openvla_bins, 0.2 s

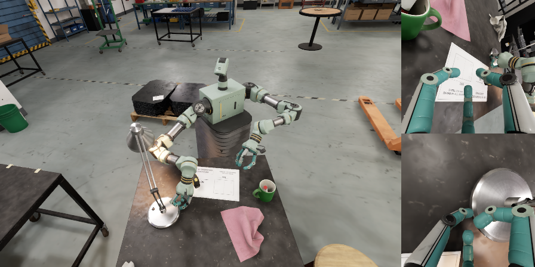R -99 387 1017, -18 96 22, -90 -25 35, 12, tips 0 3 145, 17 9 109, -17 10 109. L 221 172 1064, -50 86 -7, -42 -31 -85, 36, tips 0 26 147, 22 -13 147, -22 -13 147. Camera 1819, -6 -75 -66

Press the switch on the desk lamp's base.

117 135 121 129 133 132 31 128 127 128 128 128 128 128 128 128 128 128 128 128 128 128 64 128 128 128 128 128 128 128 128 128
